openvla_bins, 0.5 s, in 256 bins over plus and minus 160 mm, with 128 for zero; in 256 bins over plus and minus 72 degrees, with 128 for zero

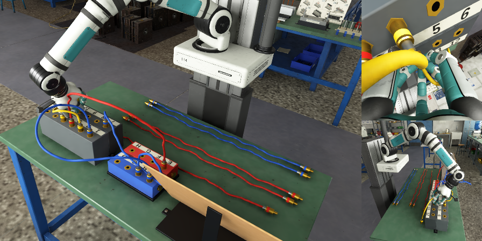R -395 -55 1192, 10 32 94, 31 -91 28, 12, tips 0 -18 143, 14 -6 146, 8 9 145, -7 10 144, -15 -5 147. Base. Camera 798, 6 -82 -57

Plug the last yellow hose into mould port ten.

128 128 128 128 128 128 57 128 124 130 134 126 131 134 137 130 124 134 131 121 126 130 128 128 128
